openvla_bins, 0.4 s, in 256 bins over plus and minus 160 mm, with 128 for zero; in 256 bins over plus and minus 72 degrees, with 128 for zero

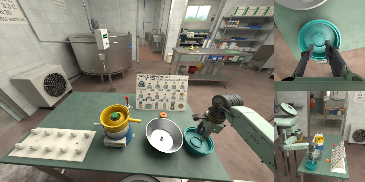R 359 246 508, 0 81 58, 31 -55 77, 36. Base. Camera 588, 0 -81 -58

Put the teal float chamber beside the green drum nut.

128 132 132 128 128 128 161 128 128 128
